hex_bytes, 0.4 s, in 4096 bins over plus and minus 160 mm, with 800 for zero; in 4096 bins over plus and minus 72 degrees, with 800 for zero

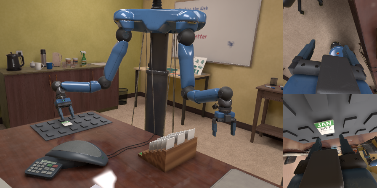R -464 535 1393, 41 79 -45, 74 0 67, 61. L 471 510 1152, 5 99 -9, -99 4 -11, 94. Base. Camera 598, 1 25 97, 100 -3 0

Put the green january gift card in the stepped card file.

9227B080C80B8087FA597800800800800800800000800800800
